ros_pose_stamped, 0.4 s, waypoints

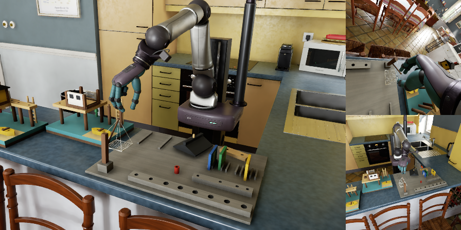R 615 -74 196, -1 -1 -100, 83 -56 0, 22, tips 15 28 124, 24 65 125, 6 65 125, -10 40 66, -21 39 59. Base. Camera 1315 393 496, -85 -37 -36, -41 91 3
pose: {position: {x: 0.6152, y: -0.0738, z: 0.1958}, orientation: {x: 0.883, y: 0.469, z: -0.006, w: 0.003}}
gripper: {position: 0.0220}
thumb: {thumb_x: 0.0148, thumb_y: 0.0283, thumb_z: 0.1242}
index: {index_x: 0.0238, index_y: 0.0653, index_z: 0.1252}
middle: {middle_x: 0.0061, middle_y: 0.0653, middle_z: 0.1249}
ring: {ring_x: -0.0097, ring_y: 0.0400, ring_z: 0.0662}
little: {little_x: -0.0210, little_y: 0.0390, little_z: 0.0594}
base: {forward: 0.0000, left: 0.0000, turn_left: 0.000}

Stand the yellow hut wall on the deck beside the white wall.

pose: {position: {x: 0.6077, y: 0.0935, z: 0.1690}, orientation: {x: 0.959, y: 0.284, z: -0.002, w: 0.003}}
gripper: {position: 0.0222}
thumb: {thumb_x: 0.0149, thumb_y: 0.0280, thumb_z: 0.1243}
index: {index_x: 0.0238, index_y: 0.0654, index_z: 0.1252}
middle: {middle_x: 0.0060, middle_y: 0.0653, middle_z: 0.1248}
ring: {ring_x: -0.0098, ring_y: 0.0399, ring_z: 0.0657}
little: {little_x: -0.0216, little_y: 0.0391, little_z: 0.0590}
base: {forward: -0.0002, left: 0.0000, turn_left: 0.000}
